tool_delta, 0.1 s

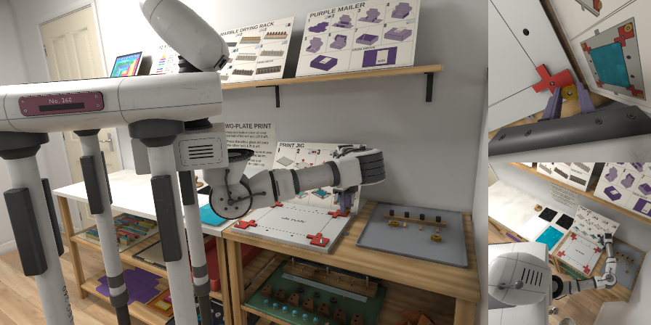R 369 485 1132, 0 100 0, 73 0 69, 28. Base. Camera 1326, -2 23 97, 100 7 0

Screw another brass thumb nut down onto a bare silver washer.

R499499500500500533490 B500500500
